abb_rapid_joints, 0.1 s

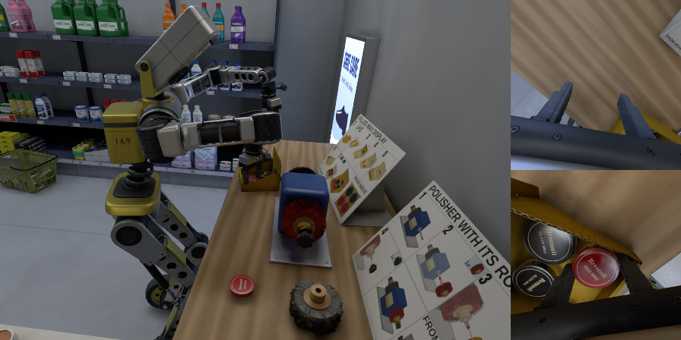R joints 100 14 -111 105 -85 69 -40, 365 -6 28, 0 0 -100, -78 -62 0, 61. L joints 108 46 -95 97 -89 91 -116, 498 227 192, 21 7 -98, 24 -97 -2, 65. Torso joints 361. Base. Camera 150 -1043 600, 19 88 -44, 98 -19 4
T_ROB_R: MoveAbsJ [99.7,13.8,-111.3,105.4,-85.4,69.5,-39.7], vmax, fine, tool0;
T_ROB_R: g_MoveTo 61.2;
T_ROB_L: MoveAbsJ [107.9,46.3,-95.3,97.3,-88.6,91.4,-116.0], vmax, fine, tool0;
T_ROB_L: g_MoveTo 65.4;
Set_torso [360.8];
Set_base [0.0,0.0,0.0];

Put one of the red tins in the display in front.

T_ROB_R: MoveAbsJ [99.0,13.7,-111.7,105.3,-86.2,69.0,-39.5], vmax, fine, tool0;
T_ROB_R: g_MoveTo 59.1;
T_ROB_L: MoveAbsJ [107.9,46.3,-95.3,97.4,-88.6,91.4,-115.9], vmax, fine, tool0;
